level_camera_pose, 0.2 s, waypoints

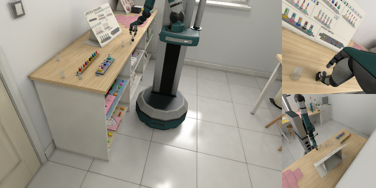R -33 660 1732, -7 99 -8, -74 0 67, 16, tips 15 25 124, 15 69 125, 6 44 74. Base. Camera 1526, 4 62 79, 100 -6 0
R492665683493599492426500567016t500500500i500500500m500500500 B500500500

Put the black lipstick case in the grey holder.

R492667683493599492426500567016t500499500
